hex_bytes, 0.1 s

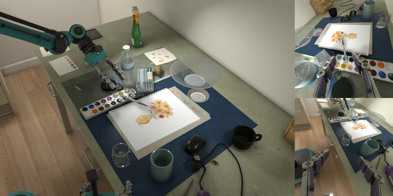R -110 723 405, 2 64 77, 100 1 -3, 92. L -135 771 930, 64 65 -41, -55 0 -84, 54. Camera 868, 0 69 73, 100 0 0

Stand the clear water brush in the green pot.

800800800800800800351800800800800800800882
